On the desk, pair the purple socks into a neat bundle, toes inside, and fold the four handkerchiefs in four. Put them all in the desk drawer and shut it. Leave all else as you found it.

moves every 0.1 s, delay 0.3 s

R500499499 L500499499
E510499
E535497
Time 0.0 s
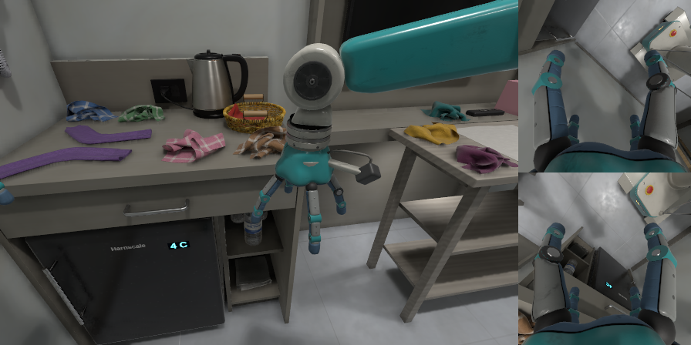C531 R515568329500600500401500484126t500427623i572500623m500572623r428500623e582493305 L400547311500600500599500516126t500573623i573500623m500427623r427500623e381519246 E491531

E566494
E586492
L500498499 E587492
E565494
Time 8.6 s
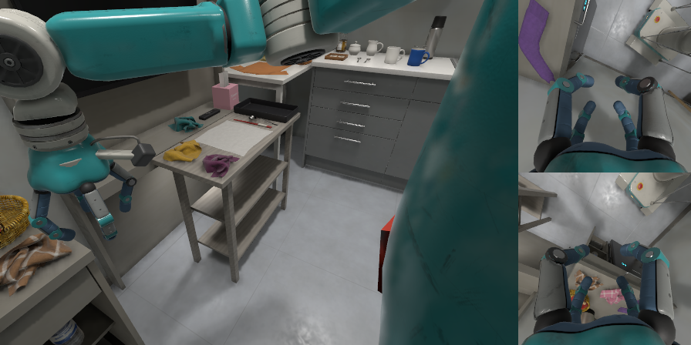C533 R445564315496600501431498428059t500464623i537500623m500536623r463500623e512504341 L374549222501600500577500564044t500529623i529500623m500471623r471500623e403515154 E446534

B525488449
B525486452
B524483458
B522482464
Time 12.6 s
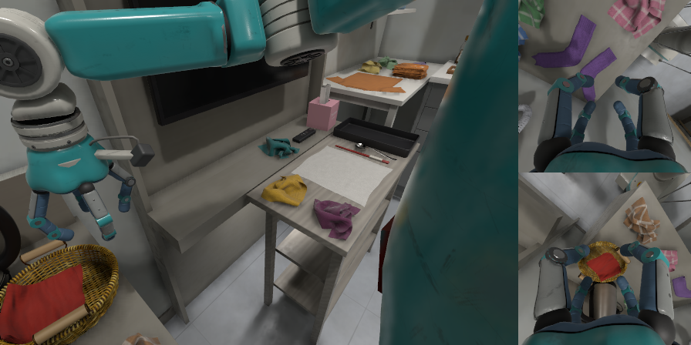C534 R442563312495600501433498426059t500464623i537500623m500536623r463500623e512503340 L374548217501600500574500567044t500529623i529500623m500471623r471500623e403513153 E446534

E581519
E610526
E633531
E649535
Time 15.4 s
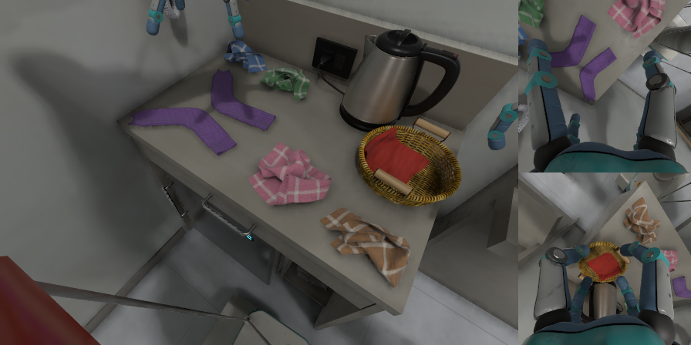C555 R581560295501600505421498562059t500464623i537500623m500536623r463500623e613500228 L481545357500600499572500430126t500573623i589500614m500429624r407500611e419510324 E531554

R499497495502504500500 L499502499500507500500t500488500m500512500e494492503
R499496493502506501500 L499503499500510500500t500491499m500510499e493490504
R500496491502507501500 L498504498500512500500t500494500m500510500e492488505
R499496491503508501500 L498505498500514500500t500495500m500511500e492489504
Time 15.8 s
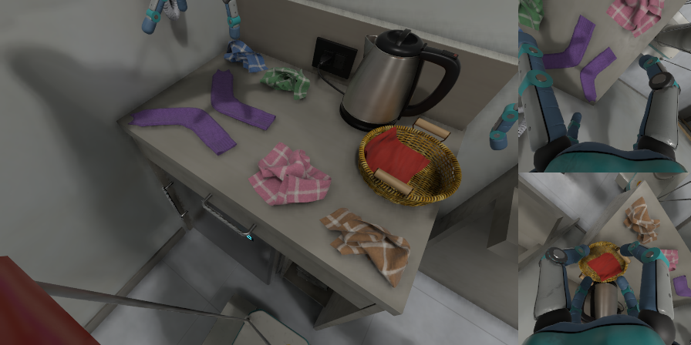C555 R581559295501600506423497563059t500464623i537500623m500536623r463500623e614500227 L481545357500600499569500427113t500563623i596500609m500437624r404500608e418509325 E531554

R499495491503508500500 L499505499500515499500t500495500m500512500
R499496490503508500500 L498505499500515499500t500494500m500511500
R499496490503508501500 L498506498500515500500t500493500m500511500
R500496490503508501500 L499506498500515500500t500492500m500512500
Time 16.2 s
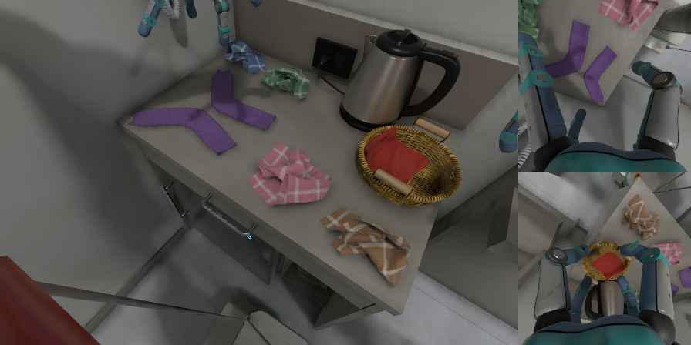C555 R580558291500600509430494571059t500464623i537500623m500536623r463500623e616501223 L480548357499600500553500415093t500555623i596500608m500449623r404500608e415505327 E531554

R500496490503508501500 L499505498500514500500t500492500m500512500
R499495490503508501500 L498505498500514500500t500492500m500512500
R499495490503509501500 L498505499500515500500t500490500m500513500
R499495490503509501500 L498505499500515500500t500488500m500506500
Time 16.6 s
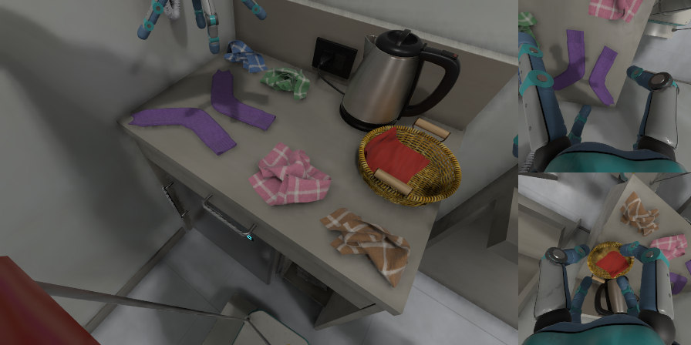C555 R580557287501599514440490579059t500464623i537500623m500536623r463500623e618502218 L480551356500600499533500405071t500547623i596500608m500462623r404500608e414504326 E531554

R499496490502508501500 L498505498500514500500t500488500m500506500
R499496491502508501500 L498506498500514500500t500488500m500504500
R499496491503508500500 L498505499500515499500t500498499m500507498
R500496490503508500500 L498505499500515500500t500489496i498500502m500519492r502500502
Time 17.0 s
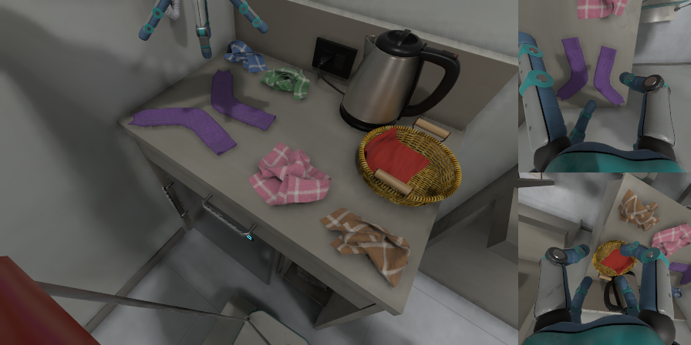C555 R580555283501598518451485586059t500464623i537500623m500536623r463500623e619503213 L479554356499600500510500401047t500534623i596500608m500473624r404500608e414504326 E531554

R500495490503508501500 L498506498500515500500t500497500i500500499m500502500r500500499
R499496490503508501500 L499505498500515500500t500490498i499500501m500510496r501500501
R499496490503508501500 L498505498500514500500t500502502i501500499m500491503r499500499
R499496490503508501500 L498505499501514499500t500501501i503500498r497500498
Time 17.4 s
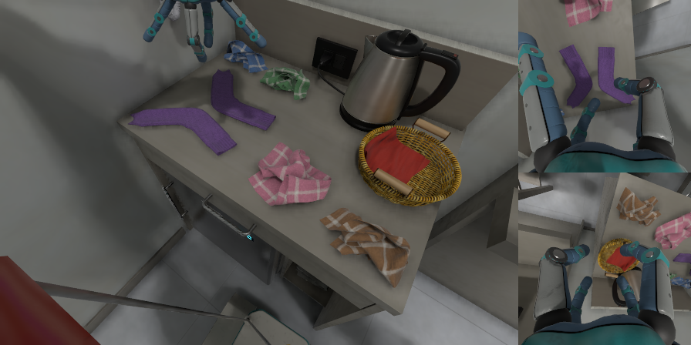C555 R580554280503598521461482590059t500464623i537500623m500536623r463500623e620505209 L479557356499600499490499400032t500526622i596500609m500481622r404500609e413504326 E531554

R499495490503509501500 L498506499500515499500i502500498r498500498
R499495491503509500500 L498506499500515500500
R499496491503508500500 L499505499500514500500
R499496490503508501500 L499505498500514500500
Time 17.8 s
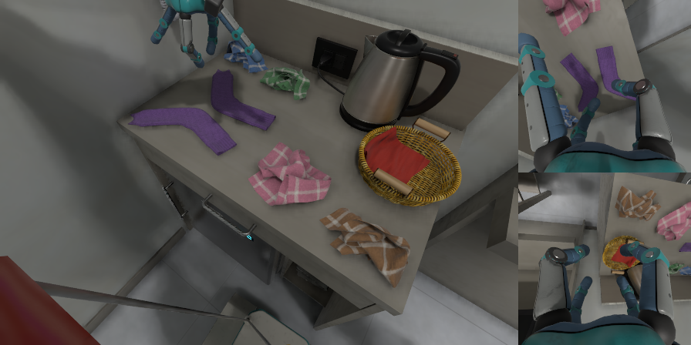C555 R580553276504597526474476594059t500464623i537500623m500536623r463500623e621506204 L478560355500600500465500406029t500522623i595500609m500480622r405500609e412504326 E531554

R499496490503508501500 L498505498500515500500
R499496490503508501500 L498505498500515500500
R499496491502508501500 L498505499500514500500
R500496492502507500500 L499505499501513500500
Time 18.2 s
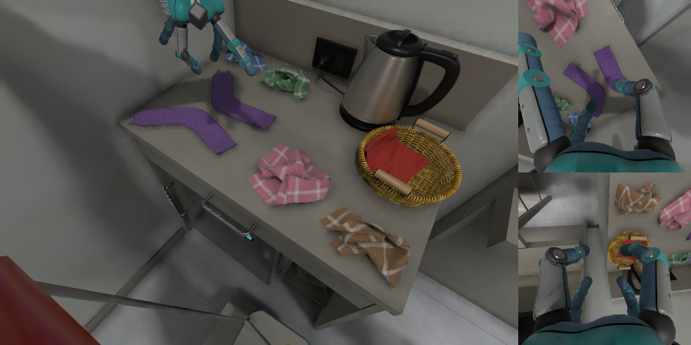C555 R579551272506596529486472595059t500464623i537500623m500536623r463500623e621508200 L478563355500600500448500415032t500523623i596500608m500478623r404500608e411504326 E531554

R499497492502506500500 L499504499501511500500
R499497494502505501500 L499503498500509500500
R500497496501503501500 L499501499500506500500
hold
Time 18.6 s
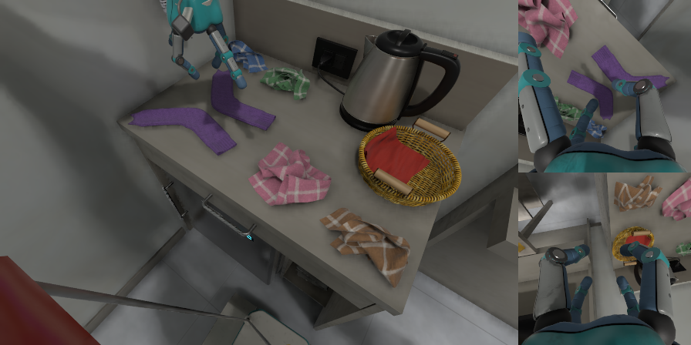C555 R579550268509594532498468595059t500464623i537500623m500536623r463500623e621509196 L477566355500600501429500430032t500523623i596500608m500478623r404500608e411504326 E531554

hold
R499499499
hold
hold
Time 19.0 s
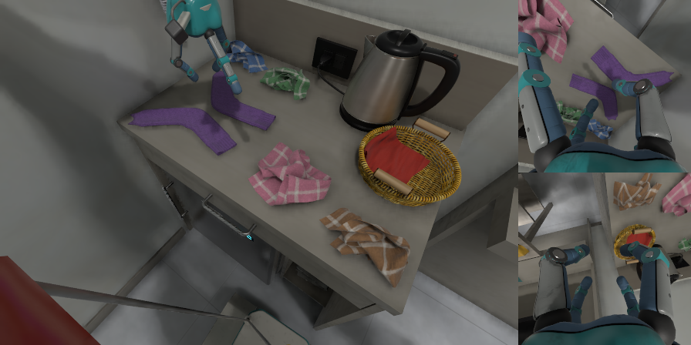C555 R579549267510594532502467594059t500464623i537500623m500536623r463500623e621510195 L477567355500600500424500435032t500523623i596500608m500478623r404500608e411504326 E531554

hold
R499498499 L499498499
hold
hold
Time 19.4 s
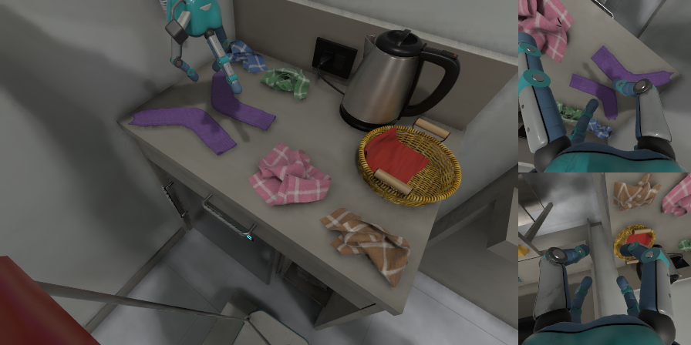C555 R579549267510594532502467594059t500464623i537500623m500536623r463500623e621510195 L477567355500600501424500435032t500523623i596500608m500478623r404500608e411504326 E531554

L500498499
hold
L500499499
R500502499e500504500 L500502499e500508498
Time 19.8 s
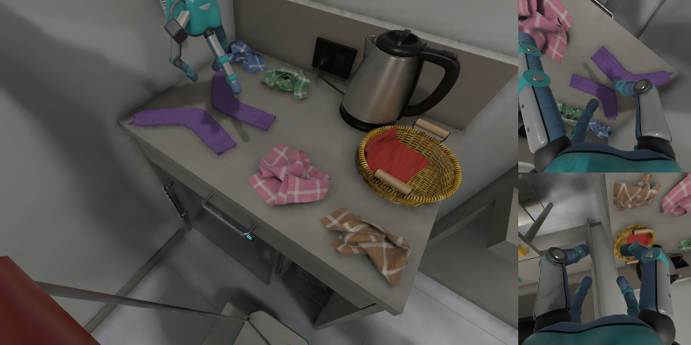C555 R579549267510594532502467594059t500464623i537500623m500536623r463500623e621510195 L477567354500600501424500435032t500523623i596500608m500478623r404500608e411504326 E531554

R500508499e498513499 L500509499e500516497
R500515499e497522499 L499516499e500522497
R500521500e496527498 L499520500e501526497
R499526500e495529497 L500526500e502528496
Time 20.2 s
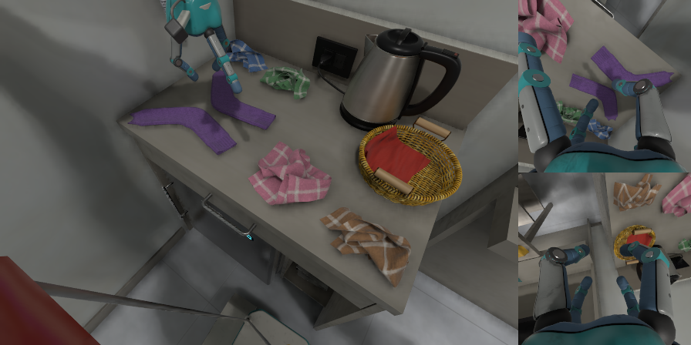C555 R579550267510594532502467594059t500464623i537500623m500536623r463500623e621510195 L477567354500600500424500435032t500523623i596500608m500478623r404500608e411504325 E531554

R499523499e497525498 L500523500e501525498
R500520499e498524499 L500520500e500523499
R500519499e498524500 L500518499e500523499
R499519499e498524500 L500519499e500524498
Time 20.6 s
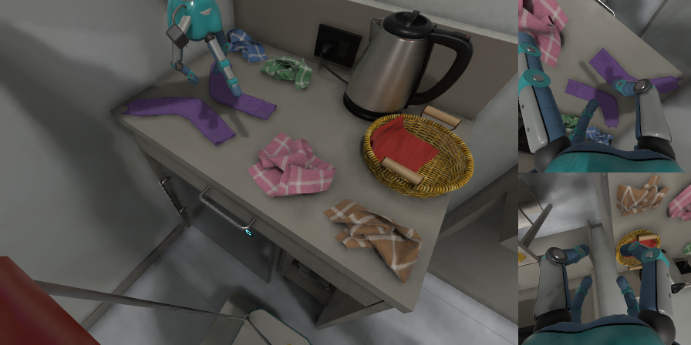C555 R577549267509594532502467595059t500464623i537500623m500536623r463500623e617509195 L474566354500600500425500434032t500523623i596500608m500478623r404500608e409503324 E531554

R500519499e498524500 L499519499e500523498
R500520500e498524499 L499520500e500523499
R500519500e498524500 L500519500e500523499
R500516499e498524501 L500516499e500523499
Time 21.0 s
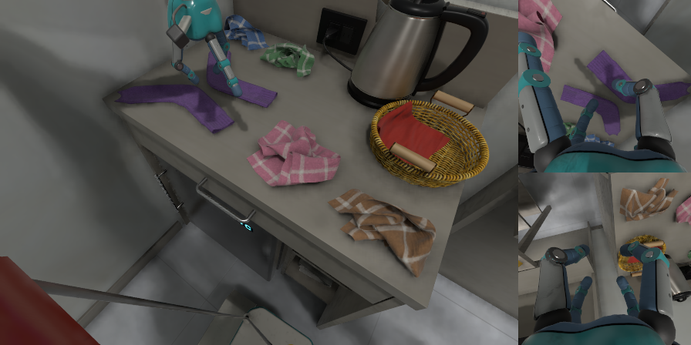C555 R578550266510594532502467594059t500464623i537500623m500536623r463500623e617512192 L476568353500600500424500435032t500523623i596500608m500478623r404500608e410507322 E531554

R499511499e499521502 L500511499e499520499
Re498512501 Le500511499
hold
hold
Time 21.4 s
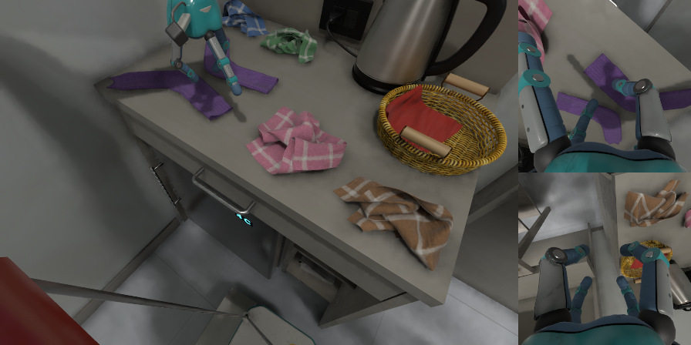C555 R579549265509594532501467595059t500464623i537500623m500536623r463500623e618513192 L476566352500600500425500434032t500523623i596500608m500478623r404500608e411507321 E531554

hold
R500500500
L499500500
L497500504
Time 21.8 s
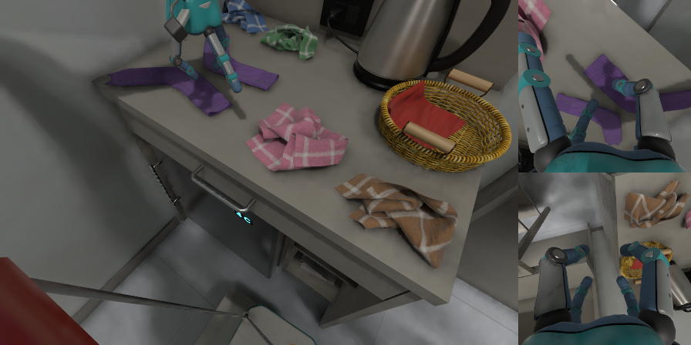C554 R579546269509594533501467594059t500464623i537500623m500536623r463500623e618512197 L476563356500600500425500434032t500523623i596500608m500478623r404500608e410506323 E531554

L493501508
L490503513
L489505515
L488507516
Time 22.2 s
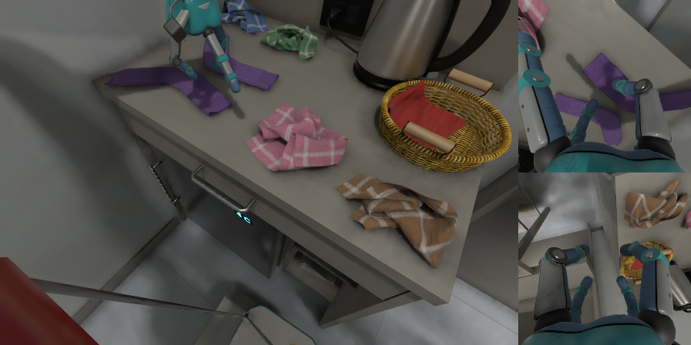C554 R579546270509594533501467594059t500464623i537500623m500536623r463500623e618512197 L475564357500600500425500434032t500523623i596500608m500478623r404500608e410506323 E531554

L488510516
L489513514
L491514512
L493514509
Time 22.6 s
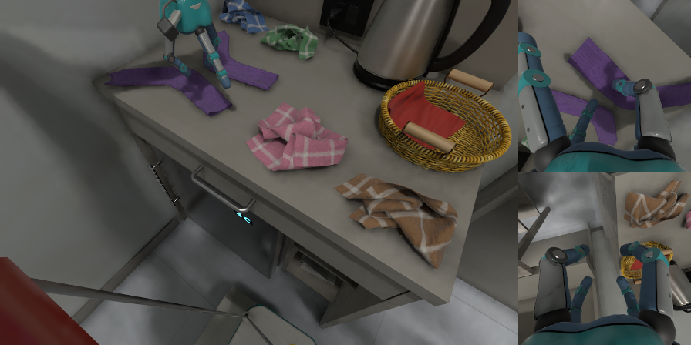C554 R579546270509594533501467594059t500464623i537500623m500536623r463500623e618512197 L470567364500600500425500434032t500523623i596500608m500478623r404500608e410505323 E531554

L495514506
L497513503
L497511501
L498506500
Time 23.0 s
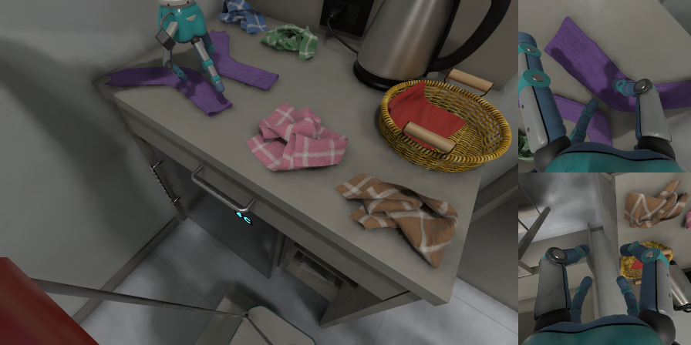C554 R579546270509594533501467594059t500464623i537500623m500536623r463500623e618512197 L466573369500600500425500434032t500523623i596500608m500478623r404500608e411506323 E531554

hold
hold
hold
L500500500
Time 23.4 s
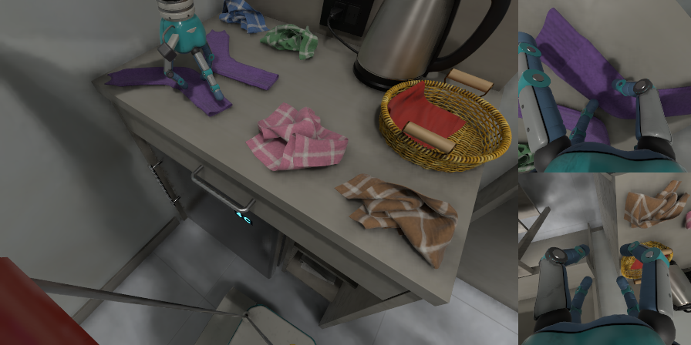C554 R579546270509594533501467594059t500464623i537500623m500536623r463500623e618512197 L465578369500600500425500434032t500523623i596500608m500478623r404500608e412508322 E531554

L500501500
L500501500
L500502500
L500502500
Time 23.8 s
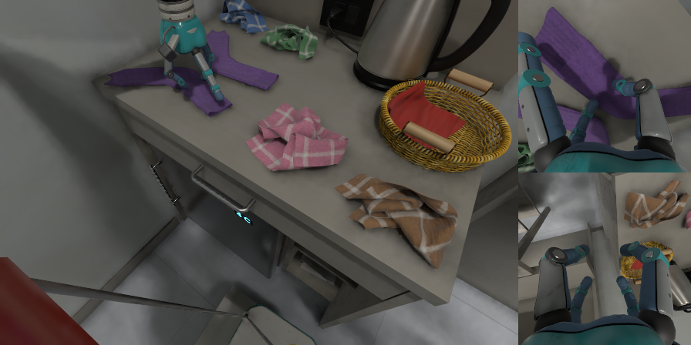C554 R579546270509594533501467594059t500464623i537500623m500536623r463500623e618512197 L465578369500600500425500434032t500523623i596500608m500478623r404500608e412508322 E531554

L500502499
L500502499
L500502499
L500498500
